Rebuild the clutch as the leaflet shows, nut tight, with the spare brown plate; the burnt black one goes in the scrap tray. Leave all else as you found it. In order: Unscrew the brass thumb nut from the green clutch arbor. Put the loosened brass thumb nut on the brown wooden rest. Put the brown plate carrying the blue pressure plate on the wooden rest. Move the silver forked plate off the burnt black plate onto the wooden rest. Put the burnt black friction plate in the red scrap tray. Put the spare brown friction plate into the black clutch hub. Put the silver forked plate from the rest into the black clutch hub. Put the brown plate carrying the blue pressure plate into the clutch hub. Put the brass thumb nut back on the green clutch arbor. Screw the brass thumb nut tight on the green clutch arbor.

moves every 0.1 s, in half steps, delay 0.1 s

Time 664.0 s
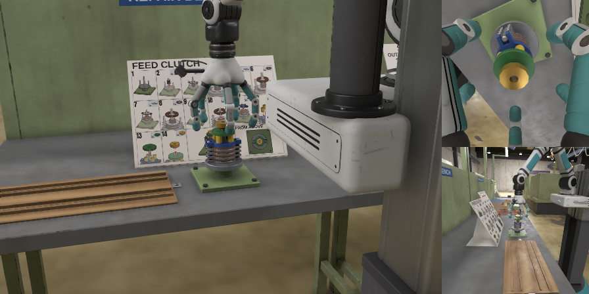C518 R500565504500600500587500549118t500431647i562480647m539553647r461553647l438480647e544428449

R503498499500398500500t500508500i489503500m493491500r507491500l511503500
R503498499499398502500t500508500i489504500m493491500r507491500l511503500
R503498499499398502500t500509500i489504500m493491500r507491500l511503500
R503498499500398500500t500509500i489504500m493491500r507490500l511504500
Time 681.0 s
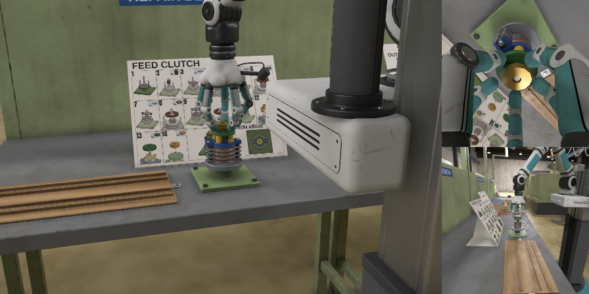C518 R500565504500600500406500466047t500469647i529491646m518526647r481525647l470491646e544428449

R501498498500398500500
R501498498500398500500
R503498499500398500500
R503498499500398500500
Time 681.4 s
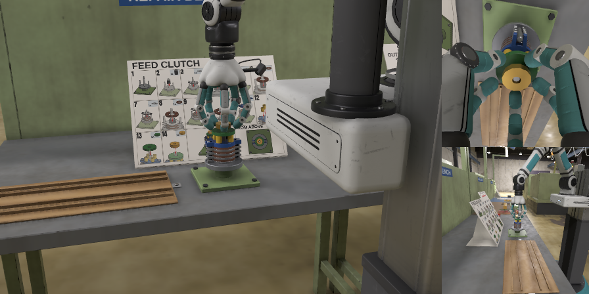C518 R500565504500600500448500414047t500469647i529491646m518526647r481525647l470491646e544428449

R503498497500398500500
R503498497500398500500
R503498499499424502500
R503498499499466502500
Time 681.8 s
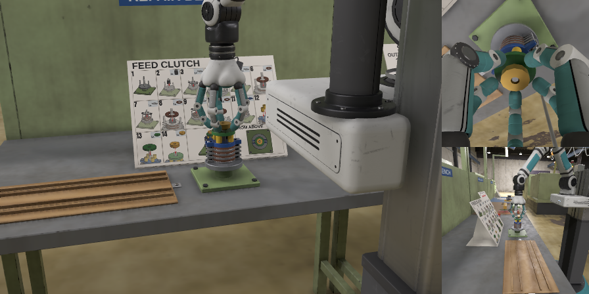C518 R500565504501600500532500405047t500469647i529491646m518526647r481525647l470491646e544428449

R503498499500492500500
hold
Rm500499500r501499500
Rt500504500i498501501m498496500r503496500l503501500
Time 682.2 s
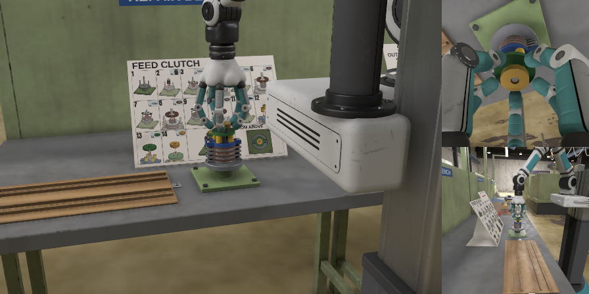C518 R500565504500600500547499411047t500469647i529491646m518526647r481525647l470491646e544428449

R503498499500504500500t500508500i494502501m496493500r505494500l507502500
R503498499500512500500t500510500i491503500m497495500r504495500l509503500
R503498499502524501500t500505500i494501500m496495500r504495500l505501500
R503498499502550501500t500502500i494502500m496495500r501499500l500500499
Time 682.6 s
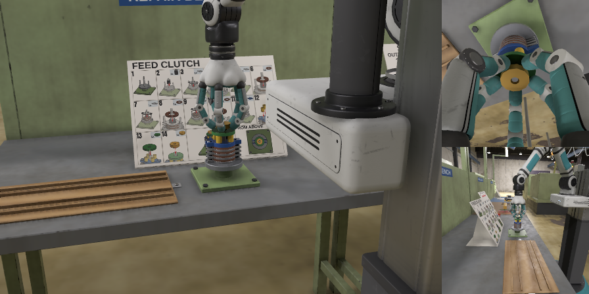C518 R500565504500600500541500409033t500477647i523493647m515520647r485521648l476493647e544428450

R503498499500580500500t500507496i491503495m493491495r506489494l510503495
R503498499500598500500t500517490i478508486m485480485r514478485l524507486
R500498500500602500500t500525484i468511476m479472475r520469475l534511477
R500496500500604500500t500527482i465512472m477469470r522467470l537512472
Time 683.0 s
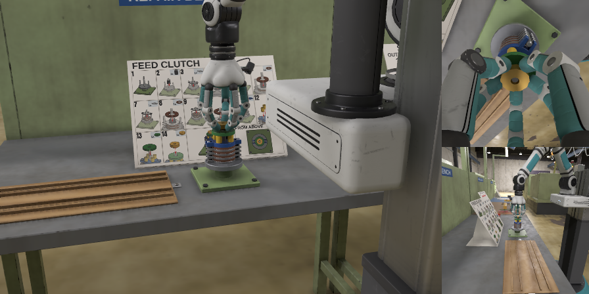C518 R500565504500600500491500400030t500478646i521493646m514518647r487520647l478493646e544428449

R502496501502604501500r521467471l536512473
R502496501502604501500
R502496501500604500500i466513473l535512474
R502496501500604500500
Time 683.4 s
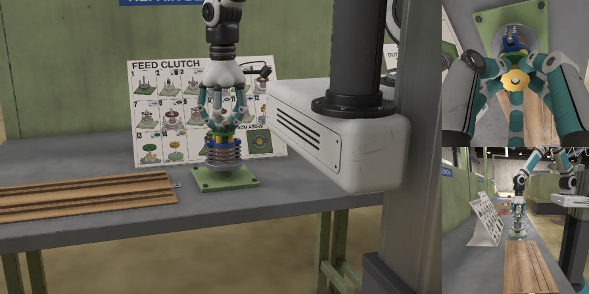C518 R500566504500600500417500444028t500479645i520492646m513518646r488520646l479493645e544428449

R502496501502604501500
R501496503502604501500i466514473r520466472
R501496503500604500500
R501496503500604500500
